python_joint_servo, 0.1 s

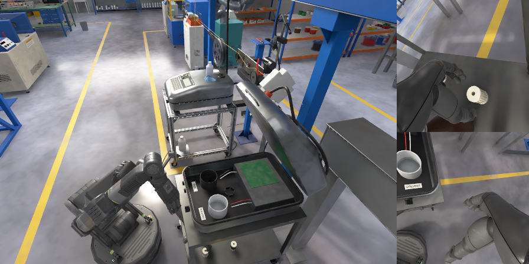R joints 170 -2 -95 38 -60 115 -135, 516 2 899, -37 0 -93, 93 0 -37, 96, tips 15 -12 123, 21 106 124, 4 106 125, -13 107 122, -28 104 102. L joints 34 14 -21 85 -2 -55 29, 590 193 130, -1 0 -100, -100 -8 1, 63, tips 15 -8 124, 24 -86 126, 7 -86 125, -10 -40 66, -21 -39 60. Torso joints 37. Camera 927 -393 1710, -41 66 -62, 85 52 -1
right.servo_j([2.961, -0.028, -1.666, 0.671, -1.040, 2.008, -2.349])
right.gripper.move(0.096)
right.move_thumb(0.015, -0.012, 0.123)
right.move_index(0.021, 0.106, 0.124)
right.move_middle(0.004, 0.106, 0.125)
right.move_ring(-0.013, 0.107, 0.122)
right.move_little(-0.028, 0.104, 0.102)
left.servo_j([0.597, 0.237, -0.365, 1.486, -0.027, -0.957, 0.509])
left.gripper.move(0.063)
left.move_thumb(0.015, -0.008, 0.124)
left.move_index(0.024, -0.086, 0.126)
left.move_middle(0.007, -0.086, 0.125)
left.move_ring(-0.010, -0.040, 0.066)
left.move_little(-0.021, -0.039, 0.060)
torso.move(0.037)

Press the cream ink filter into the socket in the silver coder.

right.servo_j([2.961, -0.028, -1.666, 0.672, -1.039, 2.008, -2.348])
left.servo_j([0.641, 0.230, -0.362, 1.388, -0.017, -0.899, 0.499])
left.move_index(0.024, -0.085, 0.126)
left.move_little(-0.021, -0.039, 0.059)
